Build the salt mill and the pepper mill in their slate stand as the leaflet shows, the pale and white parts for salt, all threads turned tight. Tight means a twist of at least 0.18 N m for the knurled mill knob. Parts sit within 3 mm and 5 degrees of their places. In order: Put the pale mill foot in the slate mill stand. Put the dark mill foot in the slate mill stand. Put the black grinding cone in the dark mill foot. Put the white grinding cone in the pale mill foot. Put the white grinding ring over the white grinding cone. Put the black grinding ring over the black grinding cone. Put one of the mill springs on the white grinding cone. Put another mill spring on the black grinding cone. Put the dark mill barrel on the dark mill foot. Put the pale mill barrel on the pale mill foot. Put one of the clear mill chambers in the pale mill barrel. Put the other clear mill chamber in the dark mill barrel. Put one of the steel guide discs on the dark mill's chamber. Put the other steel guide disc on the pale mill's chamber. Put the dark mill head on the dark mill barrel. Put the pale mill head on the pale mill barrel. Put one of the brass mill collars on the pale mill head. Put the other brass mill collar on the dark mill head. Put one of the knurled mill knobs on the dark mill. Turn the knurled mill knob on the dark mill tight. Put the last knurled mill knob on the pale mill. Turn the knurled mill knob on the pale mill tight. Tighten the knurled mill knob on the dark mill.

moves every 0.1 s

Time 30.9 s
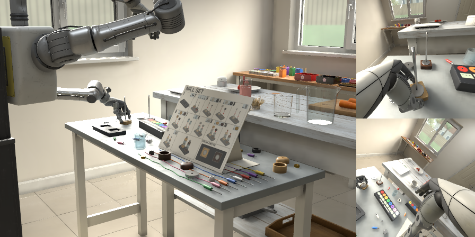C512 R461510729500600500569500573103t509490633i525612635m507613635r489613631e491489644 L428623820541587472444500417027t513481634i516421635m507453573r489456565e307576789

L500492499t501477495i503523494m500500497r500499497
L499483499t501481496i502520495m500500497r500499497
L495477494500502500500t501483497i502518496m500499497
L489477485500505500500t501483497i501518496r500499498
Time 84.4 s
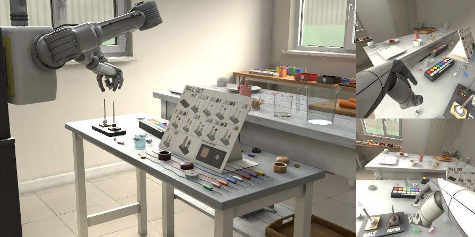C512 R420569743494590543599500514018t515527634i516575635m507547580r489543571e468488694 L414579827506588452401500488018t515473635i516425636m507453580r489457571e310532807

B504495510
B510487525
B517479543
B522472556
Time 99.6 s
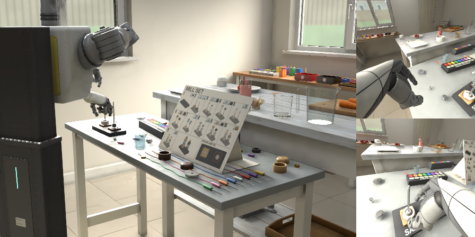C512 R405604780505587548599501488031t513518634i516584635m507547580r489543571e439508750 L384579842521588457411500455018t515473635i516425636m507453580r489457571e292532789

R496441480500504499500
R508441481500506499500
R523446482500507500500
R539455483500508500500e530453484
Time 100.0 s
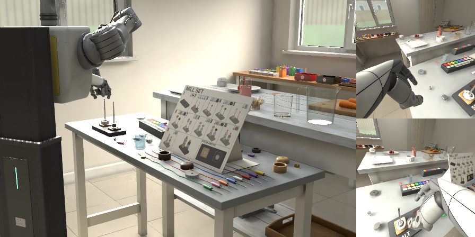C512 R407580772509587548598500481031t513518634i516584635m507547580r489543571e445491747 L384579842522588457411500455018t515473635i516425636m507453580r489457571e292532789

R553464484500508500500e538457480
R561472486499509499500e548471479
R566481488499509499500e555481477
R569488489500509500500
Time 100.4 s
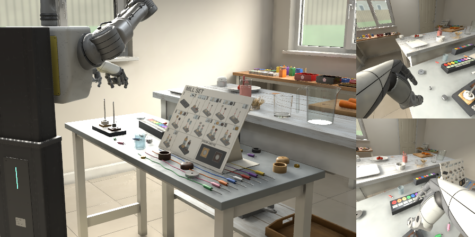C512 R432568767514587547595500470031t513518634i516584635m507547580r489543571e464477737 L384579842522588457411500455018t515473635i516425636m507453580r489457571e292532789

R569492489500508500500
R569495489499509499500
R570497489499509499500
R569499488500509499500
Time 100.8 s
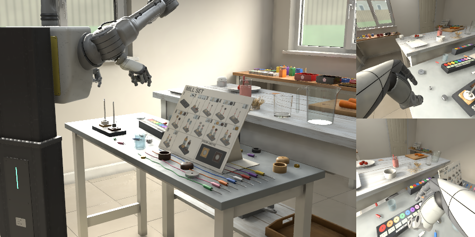C512 R461566763519588544591501459031t513518634i516584635m507547580r489543571e487474723 L384579842522588457411500455018t515473635i516425636m507453580r489457571e292532789

R569500487500509499500e542498462
R569501486500509499500e538499461
R568501484500510500500e535502460
R567503481500510500500e536510458
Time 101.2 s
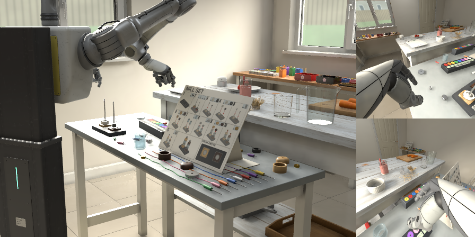C512 R489567757525588541585501447031t513518634i516584635m507547580r489543571e504473706 L384579842522588457411500455018t515473635i516425636m507453580r489457571e292532789

R566505479500511499500
R564506475500511499500
R562508472500512499500
R560510468500513499500
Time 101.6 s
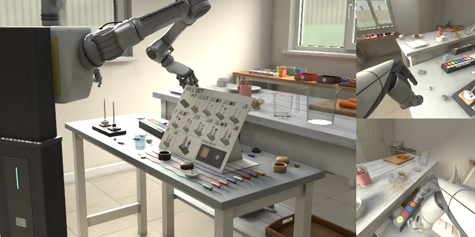C512 R517569747531588537575501434031t513518634i516584635m507547580r489543571e517477687 L384579842521588457411500455018t515473635i516425636m507453580r489457571e292532789

R557513464500513499500
R553514460500513499500e514510467
R550516456500514500500e511510469
R547518455500514500500e510512471
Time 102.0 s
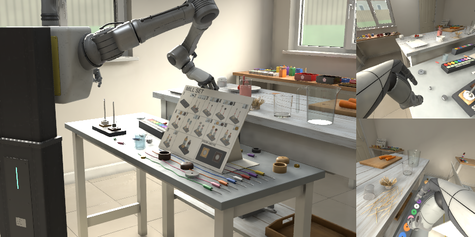C512 R540576731538588530561500421031t513518634i516584635m507547580r489543571e523482672 L384579842521588457411500455018t515473635i516425636m507453580r489457571e292532789

R544521453500515499500
R541523452500515499500
R539525451500515500500
R537527451500515500500
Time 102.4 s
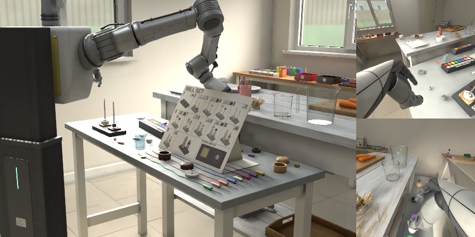C512 R559586710543588521543500410031t513518634i516584635m507547580r489543571e527488659 L384579842521588457411500455018t515473635i516425636m507453580r489457571e292532789

R534531452500516499500e507523485
R531536455500518499500e507527493
R527543459500519500500
R520542469500517500500
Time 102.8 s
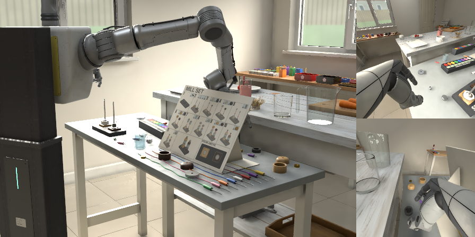C512 R573602691547588509518500402031t513518634i516584635m507547580r489543571e529498655 L384579842521588457411500455018t515473635i516425636m507453580r489457571e292532789

R511536482500514500500
R504525492500510500500
R500512497
R498503499500501500500
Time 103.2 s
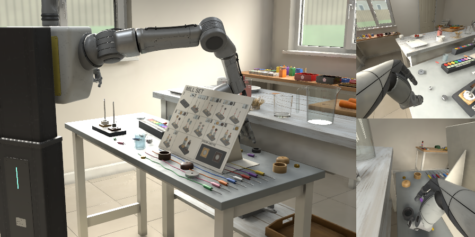C512 R576614686548588501503500400031t513518634i516584635m507547580r489543571e530506661 L385579842521588457411500455018t515473635i516425636m507453580r489457571e292532789

hold
R499499499
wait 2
R499499500
hold
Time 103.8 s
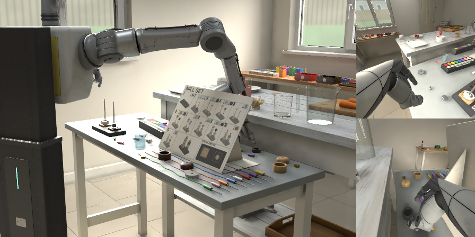C512 R576614686548588501503500400031t513518634i516584635m507547580r489543571e530506661 L384579842521588457411500455018t515473635i516425636m507453580r489457571e292532789

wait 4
R498498500
hold
hold
hold
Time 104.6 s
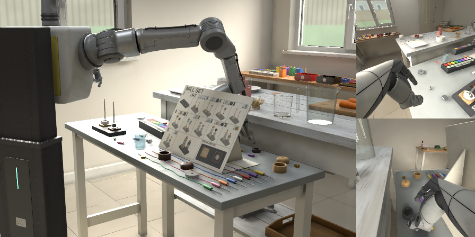C512 R576614686548588501503500400031t513518634i516584635m507547580r489543571e530506661 L384579842521588457411500455018t515473635i516425636m507453580r489457571e292532789

R505504499
R511510498
R511516498
R508519498
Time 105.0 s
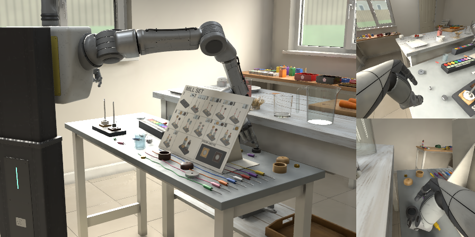C512 R580619685548588501503500400031t513518634i516584635m507547580r489543571e531510663 L384579842521588457411500455018t515473635i516425636m507453580r489457571e292532789

R504517498
R500513500
R498506499
R498501500
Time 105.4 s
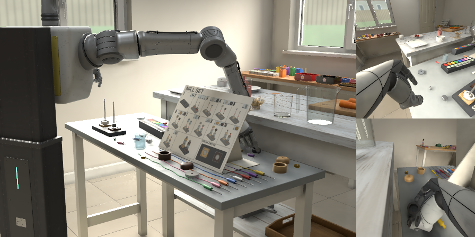C512 R581624685548588501503500400031t513518634i516584635m507547580r489543571e531514665 L384579842521588457411500455018t515473635i516425636m507453580r489457571e292532789

hold
Rt500501500i500499500
Rt501505500i500495500
Rt501508500i500492500
Rt502510500i500490500
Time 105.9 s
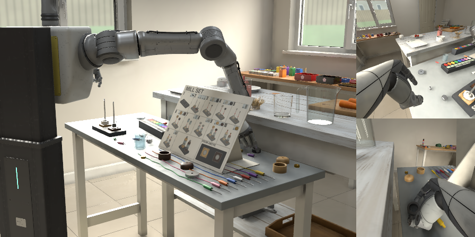C512 R581624685548588501503500400022t514524634i516578635m507547580r489543571e531514665 L384579842521588457411500455018t515473635i516425636m507453580r489457571e292532789

Rt500502500i500497500
Rt500507498i501492498m500500498r500501498
Rt501513497i502486497m500500496r500500497
Rt501516496i502485496r500500497
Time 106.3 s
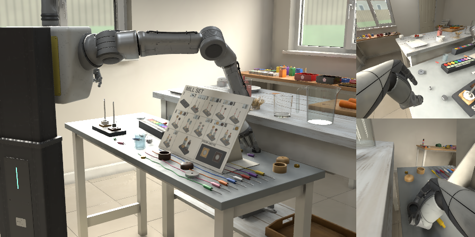C512 R581624685548588501503500400018t515526634i517575635m507547577r489544569e531514665 L384579842521588457411500455018t515473635i516425636m507453580r489457571e292532789

Rt501516496i502484496m500500497r500500497
Rt501517496m500500497r500500497
Rt501516496m500500497r500500497
Rt501516496m500500497r500501497
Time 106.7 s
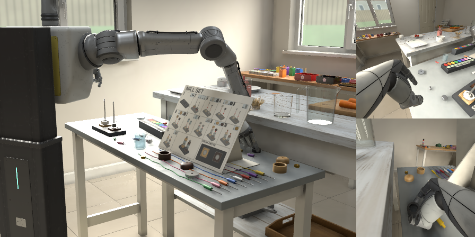C512 R581624685548588501503500400018t515526633i517574635m507547573r489544566e531514665 L384579842521588457411500455018t515473635i516425636m507453580r489457571e292532789

Rt501516496m500500497r500501497
R499497499t501516497m500500497r500501497
R499488499t501516497m500501497r500501497
R499476500t501516496
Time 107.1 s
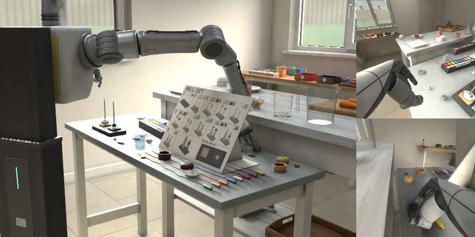C512 R581621685548588501503500400018t515526634i517574635m507547569r489545561e531513665 L385579842521588457411500455018t515473635i516425636m507453580r489457571e292532789

R497464503501495500500t501516496m500501498r500501499
R493457507500489500500t501516496m500501499r500501499e498468484
R487453514500485499500t501516496
R482454522500485499500t501516496
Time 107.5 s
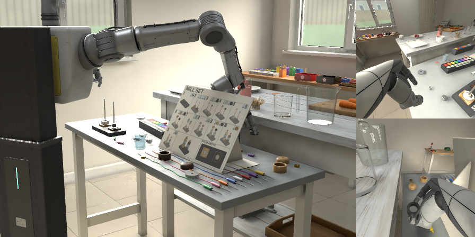C512 R578606689547588509517501401018t515527634i517574635m507548568r489546560e530500657 L384579842521588457411500455018t515473635i516425636m507453580r489457571e292532789

R478458528500485500500t501516496
R475462531499486500500t501516496
R472465532499487500500t501516496
R470467533500487500500t501516496
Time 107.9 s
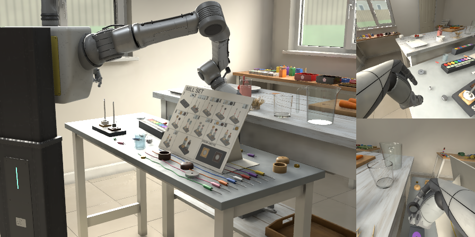C512 R566588704544588519539500408018t515527634i517574635m507548568r489546560e528492653 L384579842521588457411500455018t515473635i516425636m507453580r489457571e292532789

R469469533500487500500t501516496
R467471533500488500500t501516496e496487515
R465473533500488500500t501516496e495485519
R464474532500489500500t501516496e495487520
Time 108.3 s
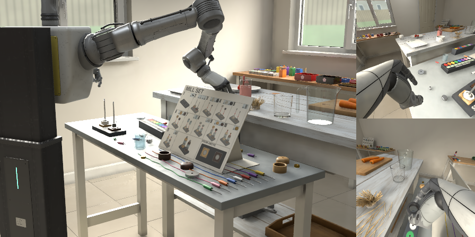C512 R552576718540588527555500417018t515527634i517574635m507548568r489546560e526486656 L384579842521588457411500455018t515473635i516425636m507453580r489457571e292532789

R462475530500489500500t501516496
R460475528500489500500t501516496
R458476526500489500500t501516496
R456478524500489500500t501516496
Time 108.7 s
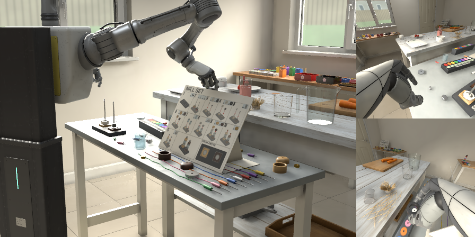C512 R537567729536588532566500425018t515527634i517574635m507548568r489546560e524481664 L384579842521588457411500455018t515473635i516425636m507453580r489457571e292532789

R455480522501489500500t501516496
R453482520501490500500t501516496e490487527
R451484518500490500500t502516496
R449485517500490501500
